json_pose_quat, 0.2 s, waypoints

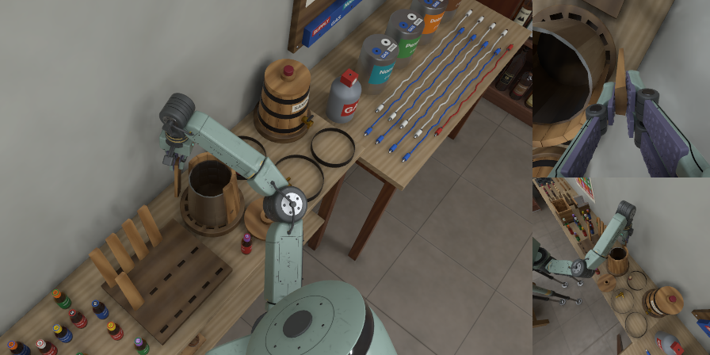R 779 103 210, 5 7 -100, 55 83 9, 10. Base. Camera -23 193 1496, 46 -21 -86, -33 -94 6
{"arm": {"position": [0.779, 0.103, 0.210], "rotation": [0.011, 0.291, 0.956, 0.042], "gripper": 0.010}, "base": [0.000, 0.000, 0.000]}

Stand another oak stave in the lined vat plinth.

{"arm": {"position": [0.778, 0.103, 0.210], "rotation": [0.013, 0.292, 0.956, 0.042], "gripper": 0.000}}
